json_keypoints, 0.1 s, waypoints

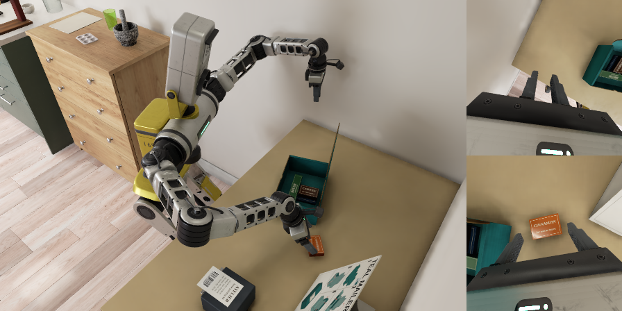R 538 -177 54, 46 18 -87, 36 -93 0, 89. L 442 384 225, 11 0 -99, 0 -100 0, 26. Base. Camera 564 -925 1082, -26 69 -68, 94 33 -3
{"right": {"points": [482.5, -198.9, 158.5, 518.4, -126.2, 54.5, 557.6, -228.2, 54.3]}, "left": {"points": [428.7, 384.3, 344.0, 441.7, 360.8, 224.9, 441.8, 406.7, 224.7]}, "base": [0.0, 0.0, 0.000]}

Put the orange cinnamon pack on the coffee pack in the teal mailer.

{"right": {"points": [483.6, -199.8, 128.4, 520.8, -129.1, 24.4, 558.3, -227.8, 24.3]}, "left": {"points": [426.3, 385.0, 344.1, 440.7, 361.6, 225.0, 440.8, 407.5, 224.9]}}
